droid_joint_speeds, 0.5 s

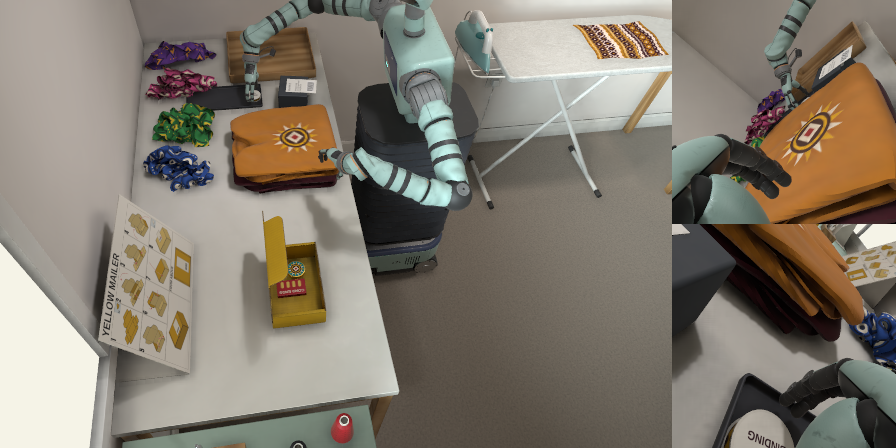R joints 64 58 -64 73 129 -62 -42, 565 -235 29, 0 0 -100, 31 95 0, 72, tips 13 -3 104, 18 81 105, 3 81 105. L joints -11 68 26 127 130 -76 -19, 350 316 172, 13 -22 -97, -48 84 -26, 60, tips 13 -3 104, 18 -75 106, 3 -76 105. Torso joints 230. Base. Camera 558 1384 1368, -13 -58 -81, -99 16 4

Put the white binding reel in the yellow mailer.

[-0.03, -0.03, 0.01, -0.04, -0.01, 0.02, -0.04, 0.21, 0.000, 0.013, 0.000, 0.000, -0.011, 0.000, -0.001, -0.011, 0.000, 0.00, 0.00, 0.00, 0.00, 0.00, 0.00, 0.00, 0.25, 0.000, 0.000, 0.000, 0.000, 0.000, 0.000, 0.000, 0.000, 0.000, 0.000, 0.000, 0.000, 0.000]
